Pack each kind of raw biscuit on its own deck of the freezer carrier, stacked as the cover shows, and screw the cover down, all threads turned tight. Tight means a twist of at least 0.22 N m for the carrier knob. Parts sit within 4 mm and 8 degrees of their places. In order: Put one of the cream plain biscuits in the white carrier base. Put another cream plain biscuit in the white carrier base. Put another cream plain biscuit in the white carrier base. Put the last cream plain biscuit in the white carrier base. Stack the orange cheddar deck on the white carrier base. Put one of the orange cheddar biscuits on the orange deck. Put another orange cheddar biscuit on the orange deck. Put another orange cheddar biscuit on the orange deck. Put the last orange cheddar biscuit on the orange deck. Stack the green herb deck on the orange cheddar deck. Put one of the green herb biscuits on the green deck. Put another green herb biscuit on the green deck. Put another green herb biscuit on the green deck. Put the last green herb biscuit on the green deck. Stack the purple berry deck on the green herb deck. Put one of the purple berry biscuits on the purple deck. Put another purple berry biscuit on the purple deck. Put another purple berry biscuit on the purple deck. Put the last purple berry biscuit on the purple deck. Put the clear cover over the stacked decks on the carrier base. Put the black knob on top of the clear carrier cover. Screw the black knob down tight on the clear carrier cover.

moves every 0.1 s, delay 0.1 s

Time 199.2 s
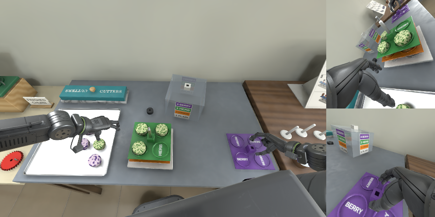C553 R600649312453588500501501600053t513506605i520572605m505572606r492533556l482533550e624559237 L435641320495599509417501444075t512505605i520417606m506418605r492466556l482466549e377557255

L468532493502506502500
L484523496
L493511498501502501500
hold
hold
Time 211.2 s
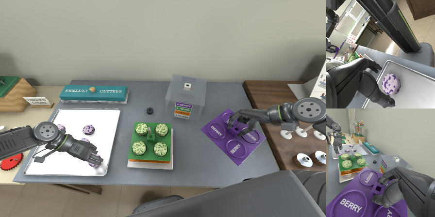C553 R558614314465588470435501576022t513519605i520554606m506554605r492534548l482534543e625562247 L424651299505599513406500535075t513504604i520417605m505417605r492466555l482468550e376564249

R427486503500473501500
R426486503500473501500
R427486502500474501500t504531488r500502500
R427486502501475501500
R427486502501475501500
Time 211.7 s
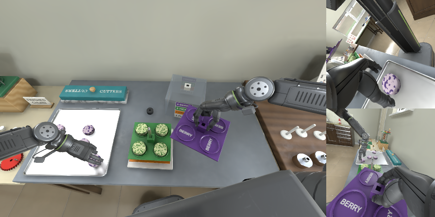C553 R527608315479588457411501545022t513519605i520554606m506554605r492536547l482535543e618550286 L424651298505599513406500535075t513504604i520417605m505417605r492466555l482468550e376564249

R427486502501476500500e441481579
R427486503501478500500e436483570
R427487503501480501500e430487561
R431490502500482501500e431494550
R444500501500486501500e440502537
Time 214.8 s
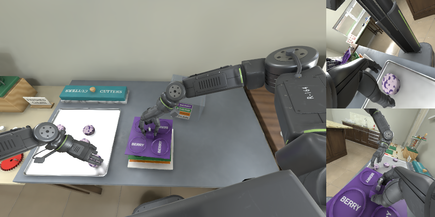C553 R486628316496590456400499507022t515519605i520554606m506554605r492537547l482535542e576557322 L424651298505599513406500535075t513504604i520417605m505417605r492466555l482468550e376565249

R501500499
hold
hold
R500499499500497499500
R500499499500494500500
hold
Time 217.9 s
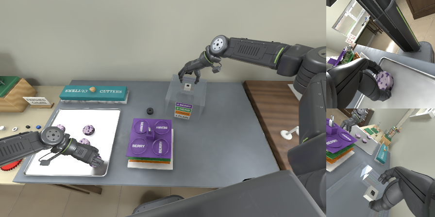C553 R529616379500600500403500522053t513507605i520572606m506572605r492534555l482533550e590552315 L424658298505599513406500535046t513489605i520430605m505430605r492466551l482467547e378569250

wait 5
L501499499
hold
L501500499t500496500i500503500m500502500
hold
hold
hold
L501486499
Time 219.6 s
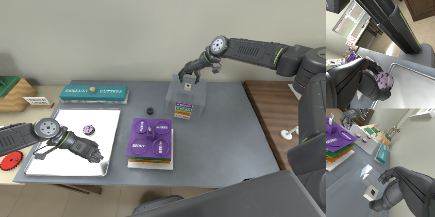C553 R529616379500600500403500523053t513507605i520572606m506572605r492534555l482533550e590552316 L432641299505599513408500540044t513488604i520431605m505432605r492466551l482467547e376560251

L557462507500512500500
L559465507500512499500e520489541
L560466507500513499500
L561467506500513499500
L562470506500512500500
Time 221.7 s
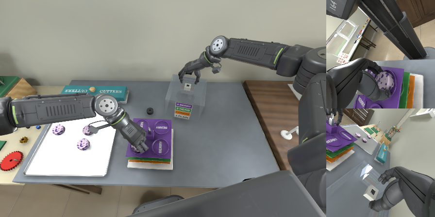C553 R529617379500600500403500523053t513507605i520572606m506572605r492534555l482533550e590552315 L475630305509599511424500565043t513487604i520432605m505432605r492466551l482467547e397559281

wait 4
L499499498
hold
hold
hold
Lt501498500i500501500m500501500
L500498499t500501500i500501500m500501500
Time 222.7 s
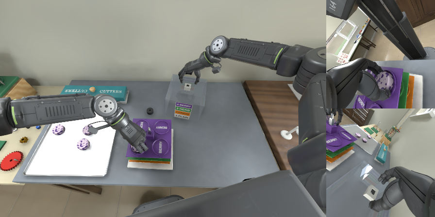C553 R529617379500600500403500523053t513507605i520572606m506572605r492534555l482533550e590552315 L474630305509599511424500565043t513487604i520432605m505432605r492466551l482467547e396559281

Li500499500m500499500
L499497499t500502500i500498500m500498500
L499494499t500502500i500497500m500497500
L499488499t500503500i500496500m500497500
L498477499t500509500i500492500m500492500r500500502l500500501
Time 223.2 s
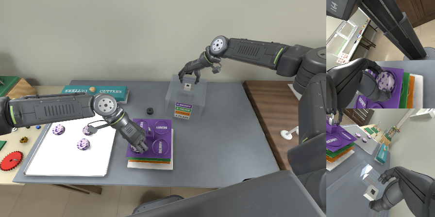C553 R529617379500600500403500523053t513507605i520572606m506572605r492534555l482533550e590552315 L474628305509599511424500565049t513490604i520429606m505429605r492466551l482467547e396558281

L493469502500498500500t500514500i500488500m500487500
L475475510499492500500i500491500m500490500l500501502e483486485
L456489518498484500500r500500502l500501502e477491477
L443506524497477500500l500500501
L437518527496472501500l500500501
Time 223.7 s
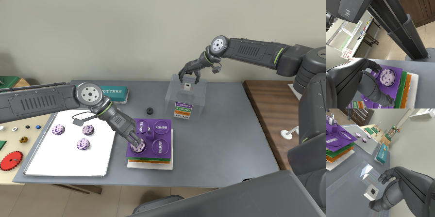C553 R529616379500600500403500522053t513507605i520572606m506572605r492534555l482533550e590552315 L462620311507599510415501552074t513504604i520418606m505418605r492466554l482468549e388553273

L436525528496469501500r500500501l500500501
L436528528496467501500e484511476
L437528528496466501500e489511482
L437528527496466501500e492511485
L436528528496466501500e496513491
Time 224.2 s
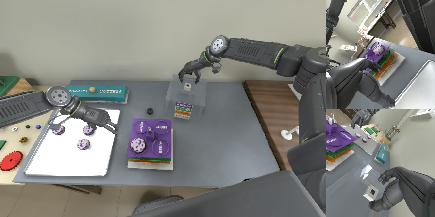C553 R529616379500600500403500523053t513507605i520572606m506572605r492534555l482533550e590552315 L434632323503600505400503506074t513504604i520418606m505417605r492466555l482468550e382558263

L436528528496467502500
L439530527497470502500
L444531525497474502500
L458533518498481501500
L473531511499488501500
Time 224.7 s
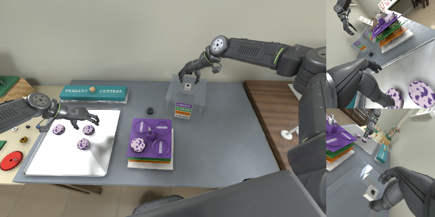C553 R529616379500600500403500523053t513507605i520572606m506572605r492534555l482533550e591552315 L409645334501600500407501464074t513504604i520418606m505417605r492466555l482468550e383566263

L488522505
hold
L501503500501499501500
L501500499
hold
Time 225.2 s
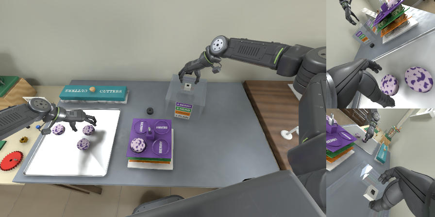C553 R529616379500600500403500523053t513507605i520572606m506572605r492534555l482533550e590552315 L406651336500600500409500459074t513504604i520418606m505417605r492466555l482468550e385570264

L500500499t500496500i500502500m500503500
L501507499t500494500i500504500m500505500
L501514499t500494500m500505500e508508508
L501519499t500494500i500504500m500505500
L501519499t500494500i500504500m500505500
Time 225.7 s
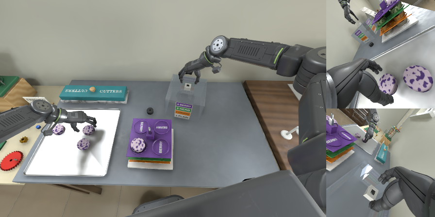C553 R529616379500600500403500523053t513507605i520572606m506572605r492534555l482533550e590552315 L406655336500600500409500459063t513498604i520422606m505423605r492466555l482468550e387572265

L501513499t500494500m500505500
Lt500494500i500504500m500505500
Lt500495500i500504500m500505500
Lt500495500m500505500
Lt500495500i500504500m500505500
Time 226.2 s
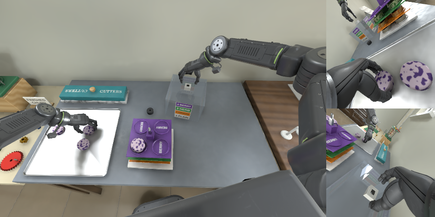C553 R529616379500600500403500523053t513507605i520572606m506572605r492534555l482533550e590552315 L406659336500600500409500459050t513491604i520428606m505429605r492466555l482468550e388575266

Lt500501500i500504500m500499500
Lt500501500i500504500m500499500
Lt500498500i500499500m500501500
Lt500494500i500500499m500503500r500500499l501499499
Lt500493500i500499500r500500498l501499498
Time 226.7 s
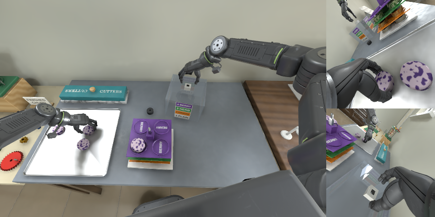C553 R529616379500600500403500523053t513507605i520572606m506572605r492534555l482533550e590552315 L406659336500600500409500459049t513491604i520429605m505430605r492466555l482467550e388575266

L501498499t500495500i500502500
Lm500504499r500500498l500500498
Li500503500r500500498l500500498
L500499499
hold
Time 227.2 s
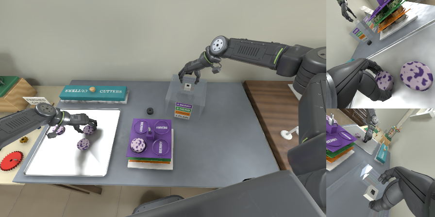C553 R529616379500600500403500523053t513507605i520572606m506572605r492534555l482533550e590552315 L406658336500600500409500459047t513489605i520430605m505431605r492466552l482467547e388574266

hold
L501491499
L502476499
L512460497500501500500
L529450495500502500500e486466494
L548452493500504500500t500495500r499499499e490466497
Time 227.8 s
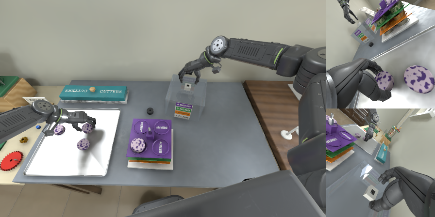C553 R529617379500600500403500523053t513507605i520572606m506572605r492534555l482533550e591552315 L408650335500600500409500459046t513489605i520431605m505431605r492466552l482467546e384567263

L562461491500505500500e497471504
L571470490500506499500e504478512
L575474490500506499500e510480519
L575476490500507499500e515481524
L575476490500507499500e520482528
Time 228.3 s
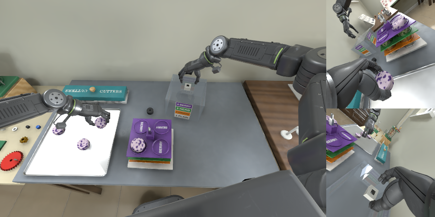C553 R529616379500600500403500523053t513507605i520572606m506572605r492534555l482533550e590552315 L436634333499600501406500466045t513488605i520431605m505431605r491465551l482467546e385555268

L575476489499507499500e525480532
L575477489499507499500e531479534
L575477489500507499500i500502500m500503500
L575477490500507499500
L575478490500506500500e545481533
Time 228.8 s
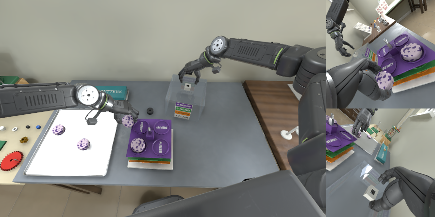C553 R529617379500600500403500523053t513507605i520572606m506572605r492534555l482533550e590552315 L468625329500600500403500476045t513488605i520431605m505431605r491465551l482467546e398546283

L574481489500506500500e551481532
L564493490e548489527
L546509492500503499500e538502520
L526516495
L510513497
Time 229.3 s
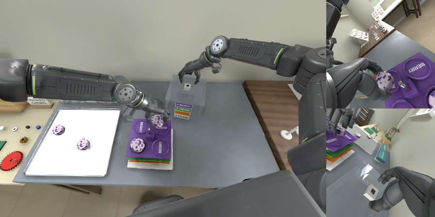C553 R529617379500600500403500523053t513507605i520572606m506572605r492534555l482533550e590552315 L495622326499600500401499483044t513488605i520431606m505432605r491465551l482467546e416541294

hold
hold
L500499498501500500500
L500499498
hold
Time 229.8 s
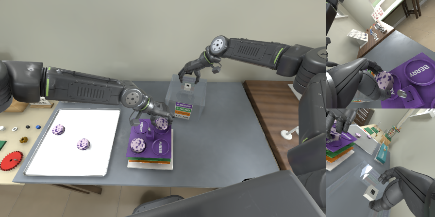C553 R529616379500600500403500522053t513507605i520572606m506572605r492534555l482533550e590552315 L498624326500600500401500483044t513488605i520431606m505432605r491465551l482467546e418542294

hold
hold
hold
L498500498
hold
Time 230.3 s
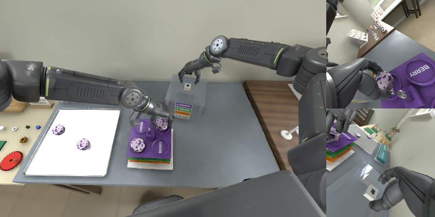C553 R529616379500600500403500523053t513507605i520572606m506572605r492534555l482533550e590552315 L497624325500600500401500483044t513488605i520431606m505432605r491465551l482467546e417542294

hold
Lt500495499m500503500
hold
hold
L499506499
L498512499
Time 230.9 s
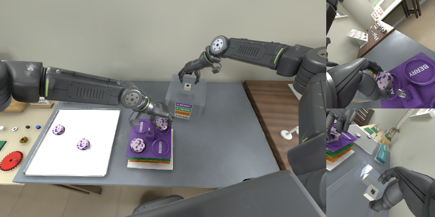C553 R529616379500600500403500523053t513507605i520572606m506572605r492534555l482533550e590552315 L497624325500600500401500483043t513487604i520431606m505432606r491465551l482467546e417542294

L498514498
L499511498
L499507498
hold
hold
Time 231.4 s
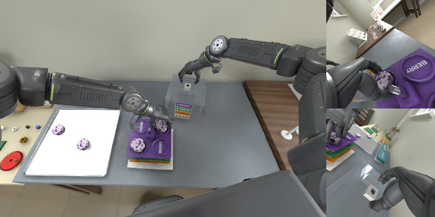C553 R529616379500600500403500523053t513507605i520572606m506572605r492534555l482533550e590552315 L497629325500600500401500484043t513487604i520431606m505432606r491465551l482467546e418546295

hold
Lt500497500
L500498499t500499500i500501500m500501500
L500497498t500501500i500499500m500499500
L500497498t500501500i500498500m500498500
L499493498t500502500i500497500m500498500
L499488498t500503500i500497500m500497500
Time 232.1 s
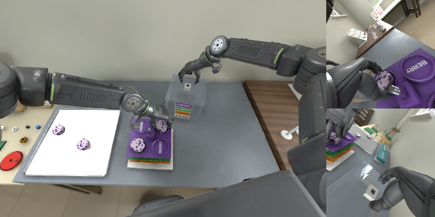C553 R529616379500600500403500523053t513507605i520572606m506572605r492534555l482533550e590552315 L497629325500600500401500483047t513489604i520430606m505430606r491465551l482467546e417545294

L497477499t500507500i500494500m500495500r500500501l500500501
L492469499t500512500i500490500m500490500r500500502e489482493
L473470501500496500500t500513500i500489500m500489500e476482486
L453480502500492500500i500493500r500500502l500500501e462489478
L436495504500489500500l500500501e453500472
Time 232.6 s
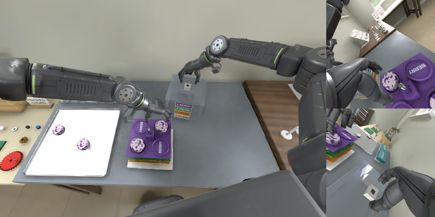C553 R529617379500600500403500522053t513507605i520572606m506572605r492534555l482533550e590552315 L489618326500600501402500480073t513503604i520417606m505418606r491465553l482467547e409538290

L429507504500487500500r500500502l500500501e453507469
L427514504499486500500l500500501e457510468
L428516505499485500500l500500501
L429516505500484500500r500501501
L428517505500483501500l501500501
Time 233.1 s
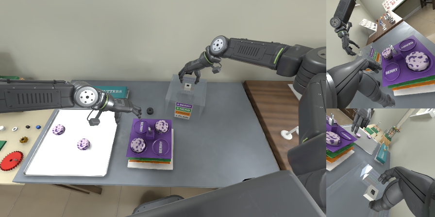C553 R529616379500600500403500523053t513507605i520572606m506572605r492534555l482533550e590552315 L458623329501600500409501459075t513504604i520417606m505417606r491466555l481467549e391542275

L428517505500483501500
L428517505500483501500
L428517505500482500500l500501501
L428517505500482500500
L428516505500482501500
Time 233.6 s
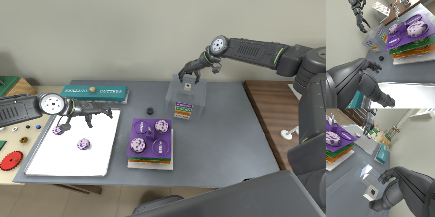C553 R529616379500600500403500523053t513507605i520572606m506572605r492534555l482533550e590552315 L427631331501600500423501437075t513504604i520417606m505417606r491466555l482467550e379550259

L428516505500482501500
L428516505500483501500e494514485
L429517505500484501500
L429517505501484501500
L429517505501485501500
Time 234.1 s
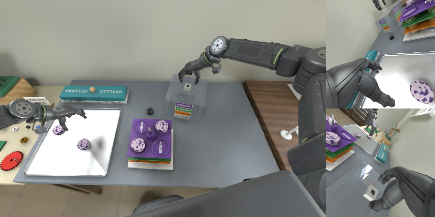C553 R529617379500600500403500522053t513507605i520572606m506572605r492534555l482533550e590552315 L395639334501600500441500419075t513504604i520417606m505417606r491466555l482468550e376558252

L430518505501486501500
L435521505500488500500
L451525504500491500500
L469527503500494501500
L486520501
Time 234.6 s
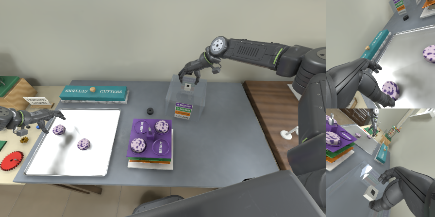C553 R529617379500600500403500523053t513507605i520572606m506572605r492534555l482533550e591552315 L370649336501600500456500410075t513504604i520417606m505417606r491466555l482468550e380569255

L496510500
hold
hold
hold
hold
hold
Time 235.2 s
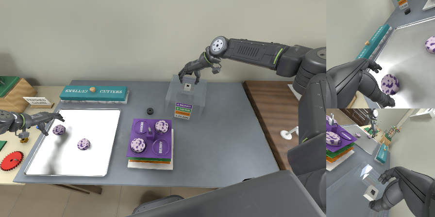C553 R529617379500600500403500523053t513507605i520572606m506572605r492534555l482533550e590552315 L368652336500600500456500410075t513504604i520417606m505417606r491466555l482468550e381572256

L502499500
L503498501
hold
hold
hold
L501507498t500496500i500502500m500503500
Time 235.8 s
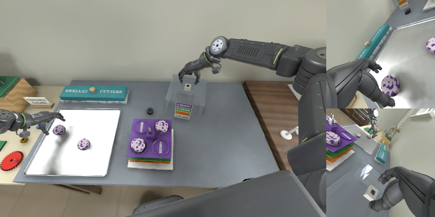C553 R529617379500600500403500523053t513507605i520572606m506572605r492534555l482533550e590552315 L369651336500600500456500410075t513504604i520417606m505417606r491466555l482468550e381571257

L501514498t500494500i500504500m500504500
L500519498
L500519498501499500500t500495500i500503500m500504500
L501513498t500495500i500503500m500504500
L501506498t500495500i500503500m500504500
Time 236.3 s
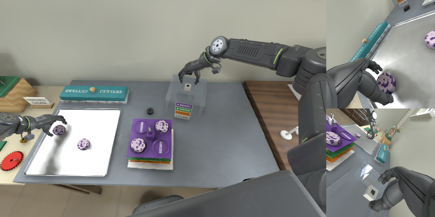C553 R529617379500600500403500523053t513507605i520572606m506572605r492534555l482533550e590552315 L368658336500600500457500410062t513497604i520422606m505423606r491466555l482468550e384577258

L501501499500500500500t500495500i500503500m500505500
Lt500495500i500503500m500505500
Lt500495500i500503500m500505500
Lt500496500i500503500m500505500
Lt500501500i500503500m500505500
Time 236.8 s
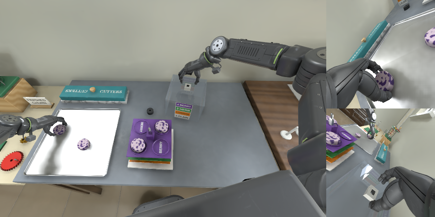C553 R529617379500600500403500523053t513507605i520572606m506572605r492534555l482533550e590552315 L369659336500600500457500410051t513491604i520426606m505429606r491466555l482468550e385577259

Lt500501500i500504500m500500499
L500499498
Li500504500
L500498498i500504500
Li500501500
Lt500495500m500502500r500500499l501499499
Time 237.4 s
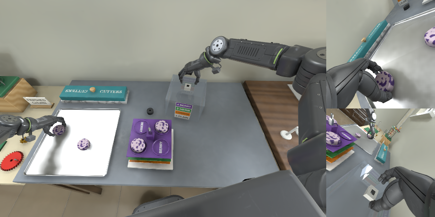C553 R529617379500600500403500523053t513507605i520572606m506572605r492534555l482533550e590552315 L368659336500600500457500410050t513493604i520431606m505429605r491466555l482468550e385577259

Lt500494500r500500498l501500498
Li499501500r500500497
Li499503500m500502500l500500498
Lm500503500
Lr500499498l500499498
hold
L502490499
L503475498
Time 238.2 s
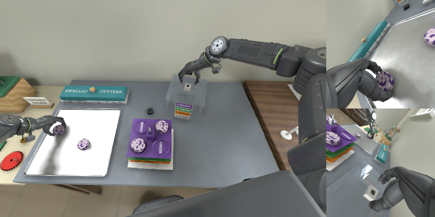C553 R529617379500600500403500523053t513507605i520572606m506572605r492534555l482533550e590552315 L368659336500600500457500410047t513490605i520431606m505431605r492466551l482466547e384577258

L513460498
L530451495500501500500
L550453493
L565462492500502499500
L574472492500502499500e494467497
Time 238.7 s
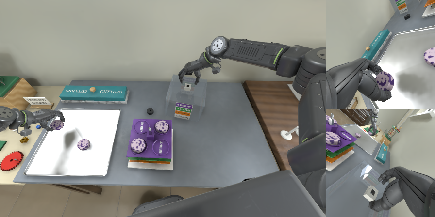C553 R529617379500600500403500522053t513507605i520572606m506572605r492534555l482533550e591552315 L380642335499600500456500410047t513490605i520431606m505431605r492466551l482466546e376562249

L578477492500502499500t500495500i500503500m500502500e499469507
L579479491500502499500e502477510
L579479491500502499500
L579479491500502499500
L578479490500503499500
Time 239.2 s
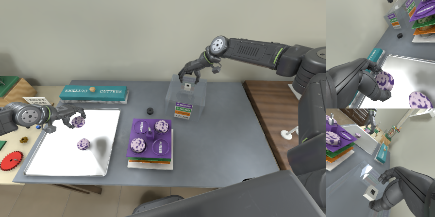C553 R529617379500600500403500523053t513507605i520572606m506572605r492534555l482533550e590552315 L412632332499600500454500411045t513489605i520432606m505431605r492466551l482466546e376551252

L578480491
L577480491500502499500
L577480492500502499500e519501535
L577479492
L577481492500502499500
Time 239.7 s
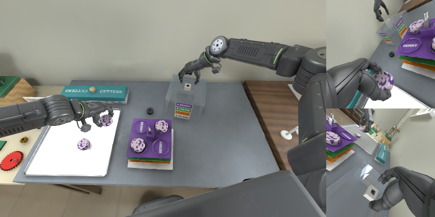C553 R529616379500600500403500523053t513507605i520572606m506572605r492534555l482533550e590552315 L446623329500600500451500413045t513489605i520432606m505432605r492466551l482466546e383551265

L577484491
L566495492e535508540
L547510494
L527518495500501500500
L511514497
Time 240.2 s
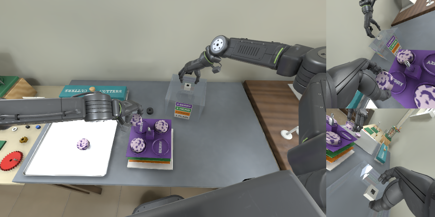C553 R529616379500600500403500523053t513507605i520572606m506572605r492534555l482533550e590552315 L474621326500600500450500414045t513489605i520432606m505432605r492466551l482466546e395555280

hold
hold
Li500503499m500503499
hold
hold
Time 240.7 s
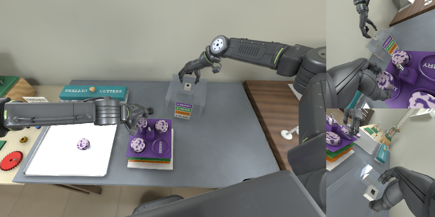C553 R529616379500600500403500523053t513507605i520572606m506572605r492534555l482533550e590552315 L476624326500600500449500414044t513489605i520433605m505432605r492466551l482466546e396557281

hold
L498500499
hold
hold
hold
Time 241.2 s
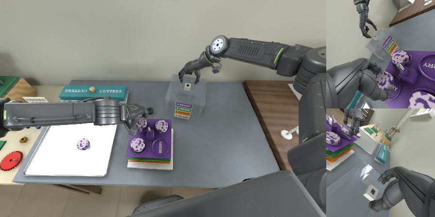C553 R529616379500600500403500523053t513507605i520572606m506572605r492534555l482533550e590552315 L476624326500600500449500414044t513489605i520433605m505433605r492466551l482466546e396557281

hold
L500506499
L500513499
L500515499t500495499m500502500
L499512499
L500507498
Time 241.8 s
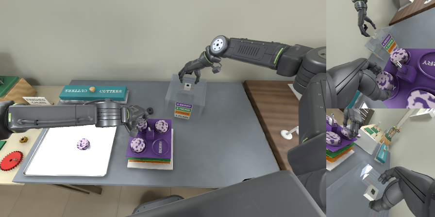C553 R529616379500600500403500523053t513507605i520572606m506572605r492534555l482533550e590552315 L476628326500600500449500414043t513489605i520433605m505433605r492466551l482466546e396560281

hold
hold
L499500499
hold
Lt500497500
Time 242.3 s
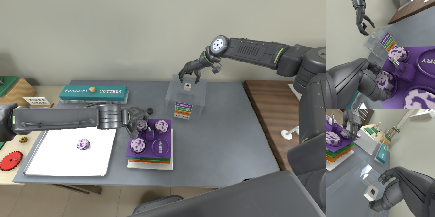C553 R529616379500600500403500523053t513507605i520572606m506572605r492534555l482533550e590552315 L476629326500600500449500414043t513488604i520433605m505433605r492466551l482466546e396561281

L500499499t500499500i500501500m500501500
L500498499t500501500i500499500m500499500
Lt500501500i500498500m500498500
L499497498t500502500i500497500m500497500
L499493498t500503500i500497500m500497500
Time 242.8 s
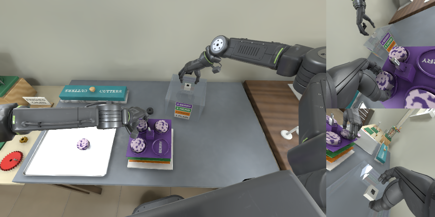C553 R529616379500600500403500523053t513507605i520572606m506572605r492534555l482533550e590552315 L476629327500600500449500414046t512490604i520432605m505432605r492466551l482466546e396560281

L499488498t500506500i500494500m500494500r500500501l500500501
L498478499t500511500i500490500m500490500r500500502
L493470498500501500500t500512500i500489500m500489500r500501502l500501502e493477496
L475475496500506500500i500492500r500501502l500501502e480474483
L456487493500511500500m500496500r500500502e469477469
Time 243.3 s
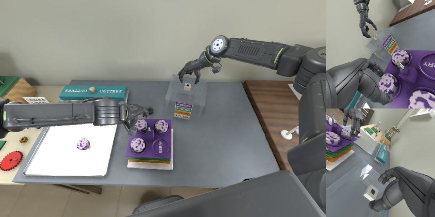C553 R529616379500600500403500523053t513507605i520572606m506572605r492534555l482533550e590552315 L474621326500600500448500414069t512501604i520420605m505420605r492466553l482467548e393554278

Re498499501 L441505491500516499500r500500502l500500501e465483460
Re497498502 L436517490500519499500l501500501e470485461
Re497499503 L434525490500521500500e475493464
L434527491501522500500e479503467
L435527492501523501500
